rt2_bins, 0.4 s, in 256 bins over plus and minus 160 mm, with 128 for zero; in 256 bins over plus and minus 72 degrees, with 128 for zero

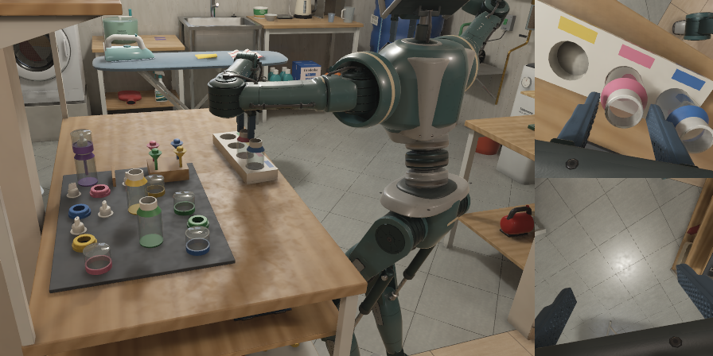R 346 -436 350, 0 0 -100, 0 100 0, 110. L 431 242 119, 0 -1 -100, -98 19 0, 52. Base. Camera -602 1170 639, 64 -63 -44, -69 -72 3

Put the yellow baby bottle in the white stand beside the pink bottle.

0 128 128 128 128 128 128 0 127 133 144 128 128 128 135 128 128 128
